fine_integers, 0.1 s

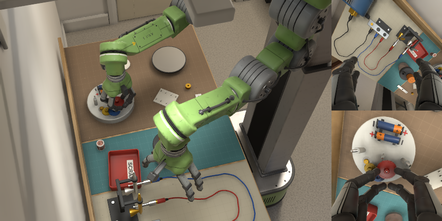R 526 14 61, 0 0 -100, -93 -37 0, 29, tips 18 -21 147, 18 24 147, -18 9 143, -18 -8 143. L 455 415 271, 0 0 -100, 60 -80 0, 126, tips 18 74 147, 18 -74 147, -18 -74 147, -18 74 147. Base. Camera 616 910 1347, -15 -54 -83, -97 26 1
52565,1411,6106,-25938,17642,-19,2937,1796,-2108,14674,1842,2429,14725,-1842,913,14252,-1842,-781,14269,45490,41470,27112,29784,9851,-27,12610,1842,7400,14658,1842,-7407,14654,-1842,-7407,14654,-1842,7408,14654,0,0,0

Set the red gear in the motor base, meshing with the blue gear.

52580,1394,5630,-25932,17634,-26,1430,1811,-1123,14343,1842,808,14228,-1842,967,14252,-1842,-771,14273,45514,41450,27112,29786,9852,-24,12610,1842,7401,14657,1842,-7408,14653,-1842,-7408,14653,-1842,7409,14653,13,-2,0
